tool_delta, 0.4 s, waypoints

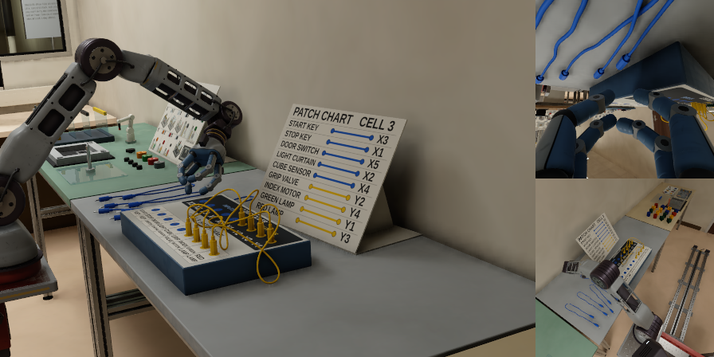R -215 429 1751, -31 55 -77, 93 -1 -38, 22, tips 19 -19 147, 18 19 146, -18 -4 137, -18 -19 147. Base. Camera 510, -1 23 97, 100 6 0

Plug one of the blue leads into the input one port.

R500500507500500500500t500500500i500500500m500493495r500499500 B500501500
